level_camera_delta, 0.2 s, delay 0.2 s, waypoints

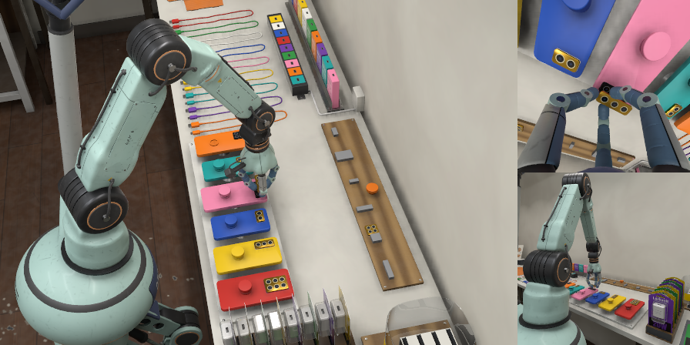R -73 1384 1292, 0 100 -1, -17 1 99, 20, tips 0 -17 147, 16 9 146, -16 9 146. Base. Camera 1458, -4 72 70, 100 6 0

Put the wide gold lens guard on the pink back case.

R494508499501499501484t500501499i496499499m504500499 B500499500
